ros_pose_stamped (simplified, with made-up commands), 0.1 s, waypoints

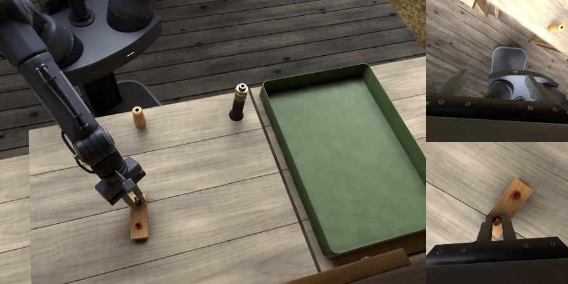R 659 -226 37, 42 7 -91, 16 -99 0, 17. L 325 192 357, 0 0 -100, 0 -100 0, 110. Base. Camera 968 -290 904, -33 34 -88, 64 77 6
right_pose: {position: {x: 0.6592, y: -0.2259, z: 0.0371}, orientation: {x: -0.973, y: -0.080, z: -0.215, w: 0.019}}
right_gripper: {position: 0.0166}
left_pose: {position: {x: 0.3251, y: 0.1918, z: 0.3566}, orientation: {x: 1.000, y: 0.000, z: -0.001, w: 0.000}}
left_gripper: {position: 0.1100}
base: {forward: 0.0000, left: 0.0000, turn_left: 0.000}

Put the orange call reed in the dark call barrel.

right_pose: {position: {x: 0.6581, y: -0.2149, z: 0.0759}, orientation: {x: -0.972, y: -0.082, z: -0.219, w: 0.019}}
right_gripper: {position: 0.0005}
left_pose: {position: {x: 0.3251, y: 0.1917, z: 0.3566}, orientation: {x: 1.000, y: 0.000, z: -0.001, w: 0.000}}
base: {forward: 0.0001, left: 0.0001, turn_left: 0.000}
